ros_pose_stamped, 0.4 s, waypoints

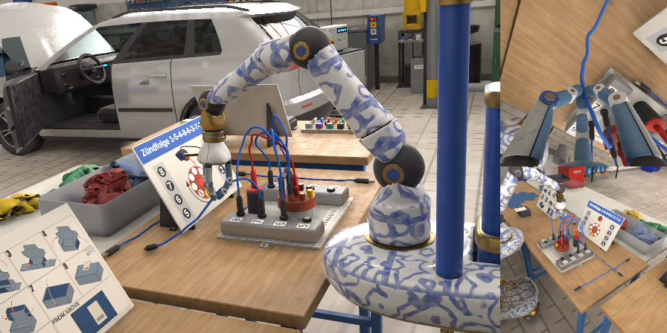R 559 -40 992, 4 9 -99, 6 -99 -9, 4, tips 0 -10 148, 8 6 147, -9 2 147. Base. Camera -121 1181 1496, 40 -87 -30, -91 -39 -9
pose: {position: {x: 0.5591, y: -0.0395, z: 0.9915}, orientation: {x: -0.998, y: -0.030, z: -0.019, w: 0.047}}
gripper: {position: 0.0035}
thumb: {thumb_x: 0.0000, thumb_y: -0.0101, thumb_z: 0.1479}
index: {index_x: 0.0084, index_y: 0.0055, index_z: 0.1469}
middle: {middle_x: -0.0089, middle_y: 0.0016, middle_z: 0.1470}
base: {forward: 0.0000, left: 0.0000, turn_left: 0.000}

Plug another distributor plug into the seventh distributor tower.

pose: {position: {x: 0.5560, y: -0.0369, z: 0.9908}, orientation: {x: -0.998, y: -0.044, z: -0.016, w: 0.049}}
gripper: {position: 0.0000}
thumb: {thumb_x: 0.0000, thumb_y: 0.0040, thumb_z: 0.1402}
index: {index_x: -0.0082, index_y: -0.0044, index_z: 0.1368}
middle: {middle_x: 0.0074, middle_y: -0.0047, middle_z: 0.1372}
base: {forward: 0.0001, left: 0.0001, turn_left: 0.000}
